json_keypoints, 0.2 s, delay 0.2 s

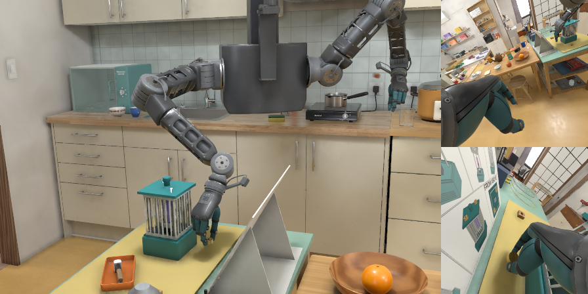R 578 -264 65, -1 0 -100, 77 -63 -1, 10, tips 15 29 125, 15 64 126, 7 44 67, -10 40 59. L -18 546 332, -2 -17 -98, -99 17 0, 23, tips 15 -20 124, 15 -73 125, 7 -43 74, -10 -40 66. Base. Camera 1837 -311 644, -97 7 -23, 8 100 -3
{"right": {"points": [578.8, -264.5, 185.5, 566.5, -254.8, 65.5, 589.8, -273.9, 65.4], "thumb": [14.9, 29.1, 124.7], "index": [15.5, 64.4, 125.8], "middle": [6.9, 44.2, 66.9], "ring": [-9.9, 40.3, 59.1]}, "left": {"points": [-14.7, 566.8, 450.4, -39.0, 549.8, 332.1, 3.6, 542.6, 332.3], "thumb": [15.0, -19.9, 124.4], "index": [15.2, -73.0, 125.4], "middle": [6.6, -43.4, 73.6], "ring": [-9.8, -40.4, 66.0]}, "base": [0.0, 0.0, 0.000]}

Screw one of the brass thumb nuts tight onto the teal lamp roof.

{"right": {"points": [577.6, -277.2, 309.9, 569.1, -271.1, 189.9, 585.2, -282.9, 189.9], "thumb": [16.0, 38.8, 121.8], "index": [16.9, 54.0, 123.1], "middle": [6.8, 44.1, 65.0], "ring": [-9.9, 41.3, 58.2]}, "left": {"points": [-14.4, 566.3, 450.1, -38.7, 549.3, 331.8, 4.1, 542.1, 332.0], "thumb": [14.6, -19.8, 124.4], "index": [15.1, -73.1, 124.8], "middle": [6.6, -43.2, 73.2], "ring": [-10.4, -40.1, 65.7]}}
